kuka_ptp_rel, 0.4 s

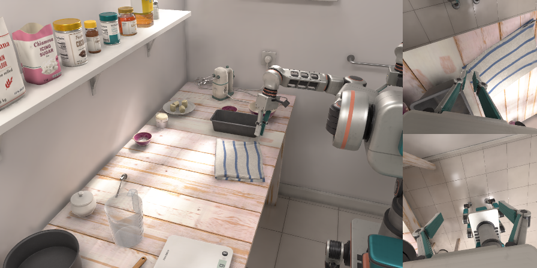R joints 123 0 -94 84 -101 107 -131, 489 74 996, 0 0 -100, 0 -100 0, 144. L joints 94 -11 84 118 -65 -104 167, 322 612 870, -23 12 -97, -84 47 26, 18. Torso joints 204. Camera -1096 384 1720, 80 29 -52, 34 -94 -1

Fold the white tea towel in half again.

R: GRIP(144.0)
L: PTP_REL {A1 0.07, A2 0.05, A3 -0.18, A4 0.21, A5 0.05, A6 -0.07, A7 -0.74}
